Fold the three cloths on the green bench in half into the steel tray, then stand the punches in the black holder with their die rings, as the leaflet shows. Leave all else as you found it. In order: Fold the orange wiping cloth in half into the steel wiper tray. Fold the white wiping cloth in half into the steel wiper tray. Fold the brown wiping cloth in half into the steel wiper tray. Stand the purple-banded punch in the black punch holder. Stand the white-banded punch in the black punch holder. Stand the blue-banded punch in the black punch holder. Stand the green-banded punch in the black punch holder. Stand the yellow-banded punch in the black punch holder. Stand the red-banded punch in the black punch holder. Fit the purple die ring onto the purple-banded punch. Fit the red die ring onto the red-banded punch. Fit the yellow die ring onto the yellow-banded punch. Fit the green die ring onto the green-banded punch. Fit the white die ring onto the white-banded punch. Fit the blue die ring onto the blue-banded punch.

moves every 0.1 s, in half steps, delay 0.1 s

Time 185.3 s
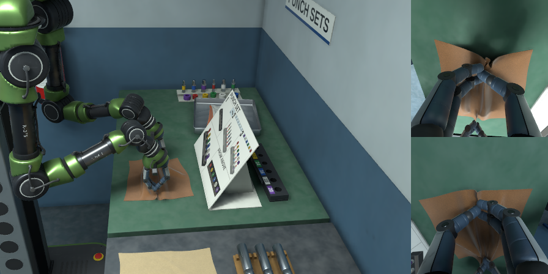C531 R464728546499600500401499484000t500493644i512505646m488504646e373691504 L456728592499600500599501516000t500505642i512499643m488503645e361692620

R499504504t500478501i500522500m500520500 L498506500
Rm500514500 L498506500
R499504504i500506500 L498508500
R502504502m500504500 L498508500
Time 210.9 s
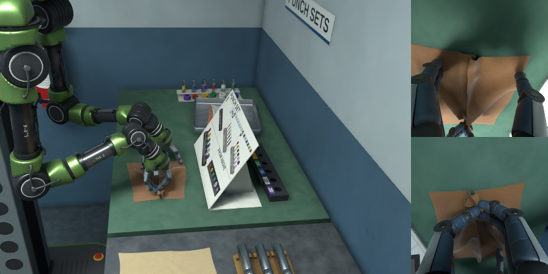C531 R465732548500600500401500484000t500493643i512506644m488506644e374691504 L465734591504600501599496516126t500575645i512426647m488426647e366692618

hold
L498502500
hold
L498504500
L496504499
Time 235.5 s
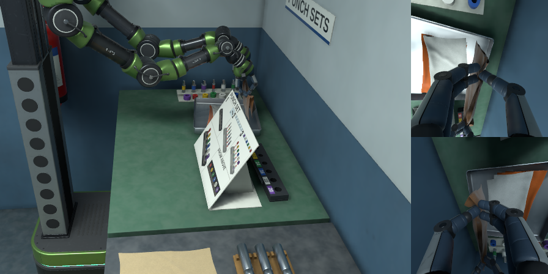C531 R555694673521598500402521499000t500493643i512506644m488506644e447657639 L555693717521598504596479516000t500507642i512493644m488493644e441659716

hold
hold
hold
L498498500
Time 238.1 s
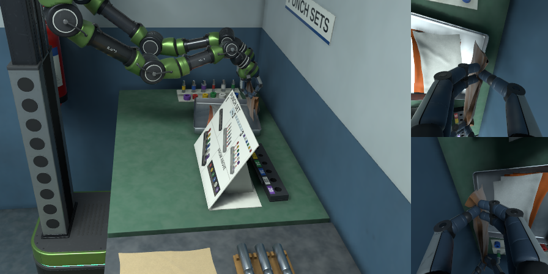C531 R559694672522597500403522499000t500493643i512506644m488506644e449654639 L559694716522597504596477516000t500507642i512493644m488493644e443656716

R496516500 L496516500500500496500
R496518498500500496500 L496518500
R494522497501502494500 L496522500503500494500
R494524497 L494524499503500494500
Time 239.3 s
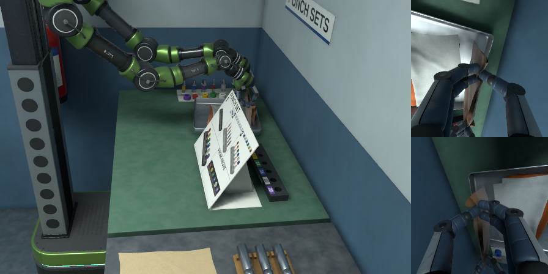C531 R557706671530595501405530500000t500493642i512506644m488506644e443662637 L557706715530595505594470515000t500507642i512493644m488493644e437663715

R476528498 L476528500501502494500
R474524498500500496500 L474524500
R470522497500500496500 L470524499500502496500
R466520499501500494500 L466520499500502496500
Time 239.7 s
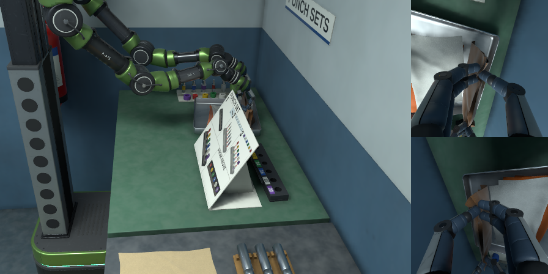C531 R554711671533594500406533500000t500493642i512506644m488506644e439666636 L554711715533594505593467514000t500507642i512493644m488493644e432668716

R464520499 L464520499500502496500
R462518499500500496500 L462518501502502496500
R462518499500500496500 L462518501502502496500
R462520499 L462520501
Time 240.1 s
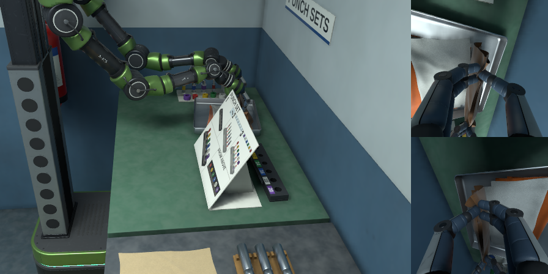C531 R548714671535594500406535500000t500493642i512506644m488506644e434671635 L548714715535594505593465512000t500507642i512493644m488493644e426673716

R464520499500500496500 L464520499500500496500
R466520499 L466520499500500496500
R466522499500500496500 L466522499500500496500
R468522499 L468522499500500496500
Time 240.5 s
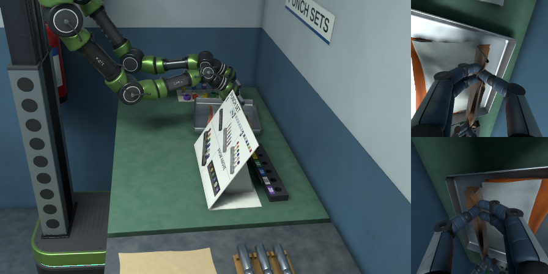C531 R543718671537593501407537500000t500493642i512506644m488506644e428675633 L543718715537593505592463512000t500507642i512493644m488493644e420677716

R468522499498500496500 L468522499500500496500
R468522497 L468522501
R468522499500500496500 L468520501500500496500
R470520499500500496500 L470520499500502496500
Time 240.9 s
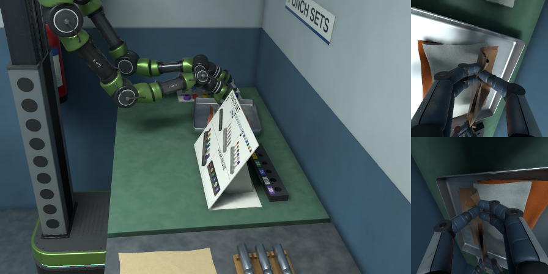C531 R538721671539592500408539500000t500493642i512506644m488506644e423679632 L538722715538592505591461512000t500507642i512493644m488493644e414681716

R470520499500500496500 L470520499500502496500
R472520499500500496500 L472520499500502496500
R472520497500500496500 L472518499500502496500
R474518498500500496500 L474518500500502496500
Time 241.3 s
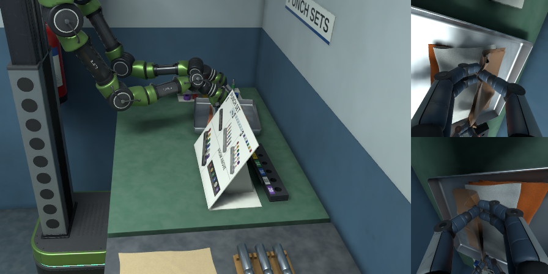C531 R533725671541591501409541500000t500493642i512506644m488506644e418681630 L533725715540591505591459511000t500507642i512493644m488493644e409683717

R474516498 L474514500500502496500
R476512500 L476514500
R476512500500500498500 L478512500500502498500
R478510500 L478512500
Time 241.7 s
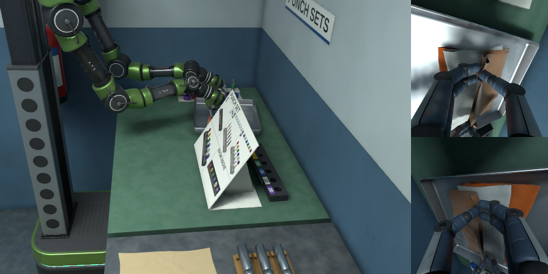C531 R530728671542591501409542500000t500493642i512506644m488506644e414683629 L530728715542591505590458510000t500507642i512493644m488493644e404685717

R480508498 L480508500500502500500
R482508498 L480508500
R486504499 L486504501500502500500
R492502499
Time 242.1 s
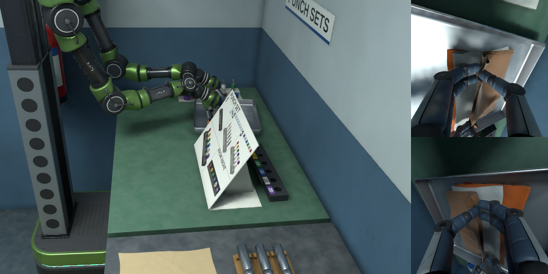C531 R527729671543590501410543500000t500493642i512506644m488506644e411685628 L526730715542591504590458509000t500507642i512493644m488493644e401687717

L496498500
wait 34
R498496498t500515492i500488495m500489495 Lt500486493m500511496
Rt500505497i500497498m500498498 L498496500t500496498i500503499m500502499
R498494498t500490501i500511501m500511501 L498494500t500510502i500490502m500490502
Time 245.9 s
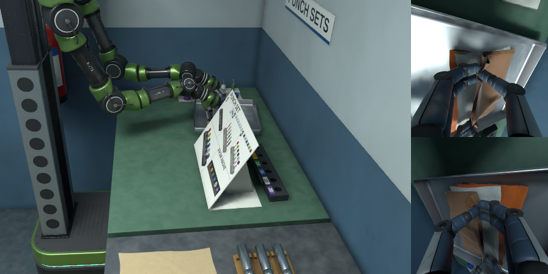C531 R526730671543590501410543500000t500493642i512506644m488506644e411685628 L526730715542590504590457508000t500507642i512493644m488493644e400687718

R498494500t500482503i500518502m500518502 L498492500t500519503i500483502m500483502
R498494500t500481504i500519503m500519503 Lt500519503i500483502m500483502
R498494500t500489502i500511501m500511501 L498494500t500511502i500490501m500490501
hold
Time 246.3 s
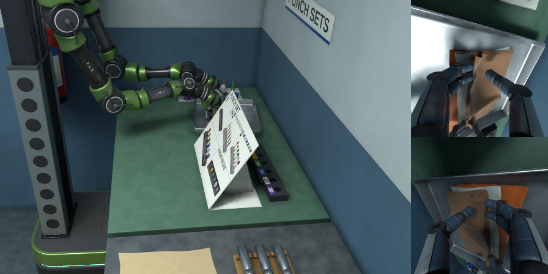C531 R526729671543590501410543500025t500478645i512521646m488521646e411685628 L526729715542590504590457508026t500522645i512479646m488479646e400687718

R498496500i500501500m500501500
hold
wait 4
R490484501500500502500 L492484499500500502500
R482468500499500506500 L488468501499498506500
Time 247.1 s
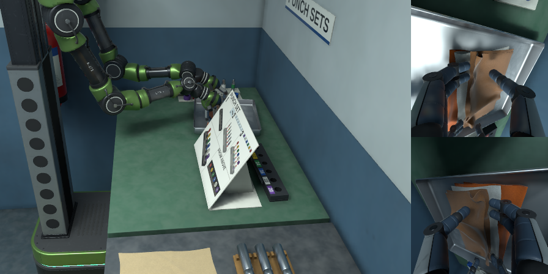C531 R526729671543590501410543500034t500474646i512525647m488525647e411685628 L526729715542590504590457508034t500526646i512475646m488475647e400687718

R472456501499500510500 L486456501499496508500
R464450499499500512500 L488450501499496510500
R454448496499498514500 L494450499499496510500
R447446491499496516500 L498450500499494510500
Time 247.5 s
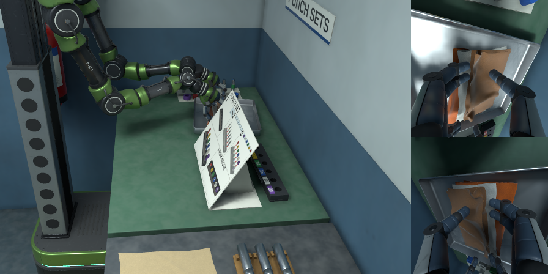C531 R523723671539592500408539500034t500474646i512525647m488525647e410685627 L524723715539592504591461510034t500526646i512475646m488475647e400687718

R435444486498496518500 L500450498499494510500
R427444481498496520500 L500452498499494510500
R418452474500496522500 L502454498499494512500
R412458470500494524500 L502456498499494512500
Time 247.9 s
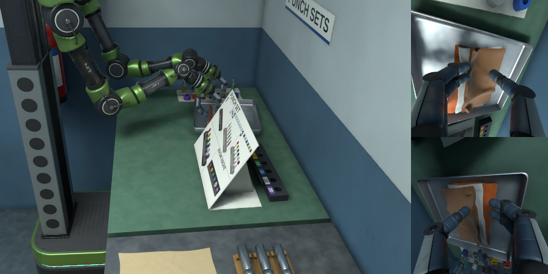C531 R513714669530595500405530498034t500474646i512525647m488525647e407687626 L524716715534594505593466513034t500526646i512475646m488475647e404685717

R411472468500496522500 L504460498499494512500
R409482468498496520500 L504462498499494510500
R409492468498498518500 L504468498499496508500
R411496466498498518500 L504470496499498506500
